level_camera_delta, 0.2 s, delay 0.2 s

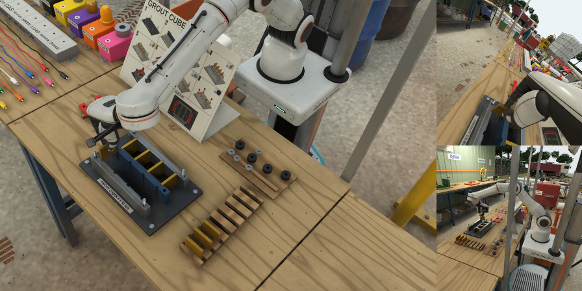R -238 893 737, -5 100 6, -64 -7 77, 0, tips 22 54 176, 24 77 178, 9 64 89, -15 61 79, -31 59 72. Base. Camera 1011, 6 77 64, 100 -7 0

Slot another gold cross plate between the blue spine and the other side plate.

R500505500t503518494i503483493m500500500r500500500l501500500 B500500500
